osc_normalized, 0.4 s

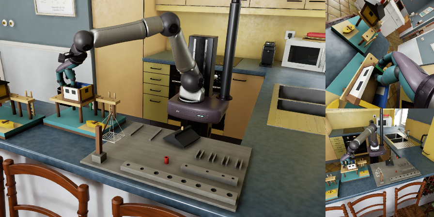R 504 -402 161, -16 -1 -99, 1 -100 1, 17, tips 15 31 124, 23 63 125, 6 63 126, -10 41 63, -21 39 57. Base. Camera 1315 393 496, -85 -37 -36, -41 91 3

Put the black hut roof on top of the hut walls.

[0.000, -0.004, 0.105, 0.000, 0.000, 0.000, 0.64, 0.000, 0.000, 0.000, 0.000, 0.000, 0.000, 0.000, 0.000, 0.000, 0.000, -0.003, 0.009, -0.003, 0.001, 0.007, 0.000, 0.000, 0.000]
